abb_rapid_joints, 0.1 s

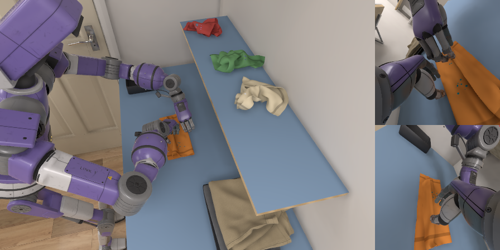R joints 85 26 -93 99 38 -41 22, 470 61 817, 17 0 -99, 43 90 7, 36, tips 15 21 124, 21 72 125, 4 72 125, -13 73 122. L joints 69 34 -55 74 83 -58 -71, 554 121 803, 21 1 -98, -5 100 0, 36, tips 15 -21 125, 21 -72 125, 4 -72 125, -13 -73 121. Torso joints 451. Base. Camera 416 -625 1700, 13 64 -76, 97 -23 -3
T_ROB_R: MoveAbsJ [84.8,26.3,-93.4,99.0,38.4,-41.3,21.8], vmax, fine, tool0;
T_ROB_R: g_MoveTo 36.1;
T_ROB_R: Set_thumb [14.9,21.1,124.0];
T_ROB_R: Set_index [21.0,72.2,125.3];
T_ROB_R: Set_middle [3.7,72.2,124.8];
T_ROB_R: Set_ring [-12.8,72.7,121.9];
T_ROB_L: MoveAbsJ [68.8,33.8,-54.8,73.7,83.3,-58.1,-71.0], vmax, fine, tool0;
T_ROB_L: g_MoveTo 35.9;
T_ROB_L: Set_thumb [15.1,-21.3,124.5];
T_ROB_L: Set_index [21.2,-72.0,125.1];
T_ROB_L: Set_middle [4.2,-72.4,125.4];
T_ROB_L: Set_ring [-13.0,-73.1,121.0];
Set_torso [451.3];
Set_base [0.0,0.0,0.0];

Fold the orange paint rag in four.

T_ROB_R: MoveAbsJ [88.6,23.1,-97.6,94.7,47.1,-36.9,11.6], vmax, fine, tool0;
T_ROB_R: Set_thumb [14.8,21.1,123.9];
T_ROB_R: Set_index [20.8,72.5,125.0];
T_ROB_R: Set_ring [-12.0,72.7,121.5];
T_ROB_L: MoveAbsJ [68.7,33.8,-54.8,73.7,83.3,-58.1,-71.0], vmax, fine, tool0;
T_ROB_L: g_MoveTo 36.1;
T_ROB_L: Set_thumb [15.0,-21.4,124.5];
T_ROB_L: Set_index [20.5,-71.9,125.1];
T_ROB_L: Set_middle [4.1,-72.1,124.7];
T_ROB_L: Set_ring [-13.0,-73.3,121.1];
Set_base [-0.1,-0.2,0.0];
